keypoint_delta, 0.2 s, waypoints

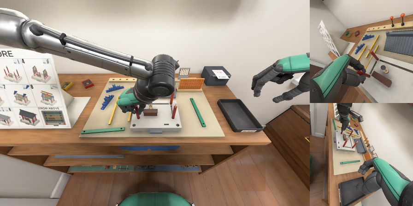R 330 203 224, -1 100 2, -77 -2 64, 31, tips 15 24 124, 24 69 125, 6 70 125, -10 40 66, -21 39 60. L -67 305 246, 0 100 1, 85 0 -53, 3, tips 14 -38 124, 23 -57 125, 6 -56 125, -10 -43 56, -22 -42 51. Base. Head 0 33. Camera 391, 0 73 68, 100 0 0

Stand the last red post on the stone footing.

R500500500504501497497501503t500501500i500500500m500500500r500500499l500500500 L500505500496499503504500498t501492497i499506498m500503499r500500500l501500501 B500500500 E500500
